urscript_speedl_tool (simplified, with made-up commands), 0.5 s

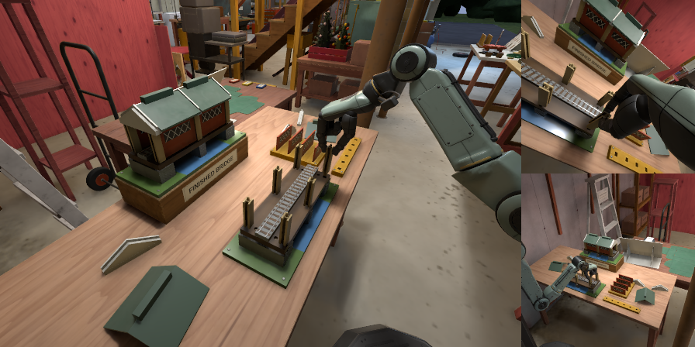R 200 338 589, -1 100 0, -84 -1 54, 2, tips 22 41 148, 24 70 150, 8 54 76, -13 52 68. Base. Camera 508, 1 59 81, 100 -2 0

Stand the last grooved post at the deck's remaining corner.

speedl(in_tool([-0.003, -0.001, 0.006, -0.07, -0.04, 0.01]), a=5)
rq_move(255)
set_thumb([0.000, 0.000, 0.000])
set_index([0.000, 0.000, 0.000])
set_middle([0.000, 0.000, 0.000])
set_ring([0.000, 0.000, 0.000])
set_base([0.000, 0.000, 0.000])
